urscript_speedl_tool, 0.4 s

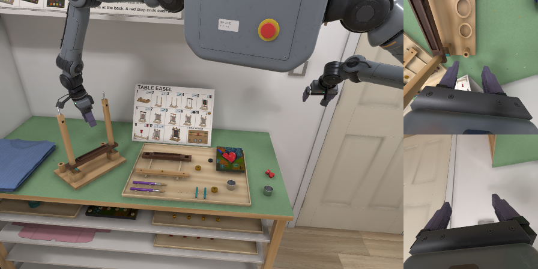R 535 459 1099, 14 76 64, -99 9 11, 94. L -482 613 1075, 18 98 7, -64 6 77, 54. Base. Camera 1593, 3 52 85, 100 -5 0

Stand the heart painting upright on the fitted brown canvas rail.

speedl(in_tool([0.000, 0.000, 0.000, 0.00, 0.00, 0.00]), a=5) # right
rq_move(0) # right
speedl(in_tool([-0.179, 0.013, 0.012, 0.20, -0.28, 0.64]), a=5) # left
rq_move(38) # left
set_base([0.000, 0.000, 0.000])
